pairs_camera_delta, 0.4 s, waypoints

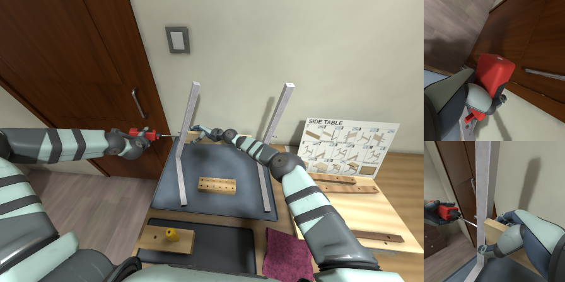R -106 -21 705, -87 47 16, -34 -80 50, 49, tips 13 8 104, 17 70 105, 4 70 106, -11 71 102. L -305 -51 675, 13 -75 65, 37 -57 -73, 10, tips 17 -26 101, 18 -51 104, 4 -46 101, -10 -54 101. Base. Head 6 48. Camera 701, 0 -67 -74

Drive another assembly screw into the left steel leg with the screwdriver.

R: position x=+0 y=+0 z=+0 rotation rx=+0.0 ry=-0.1 rz=+0.1 grip=+1 thumb thumb_x=+0 thumb_y=+0 thumb_z=+0 index index_x=+0 index_y=+0 index_z=+0 middle middle_x=+0 middle_y=+0 middle_z=+0 | L: position x=+3 y=+0 z=+0 rotation rx=-0.2 ry=+0.0 rz=+0.0 grip=-10 thumb thumb_x=+5 thumb_y=-37 thumb_z=-20 index index_x=-3 index_y=+33 index_z=-17 middle middle_x=+0 middle_y=+3 middle_z=-1 ring ring_x=+0 ring_y=+6 ring_z=-2 | base forward=+0 left=+0 turn_left=+0.0
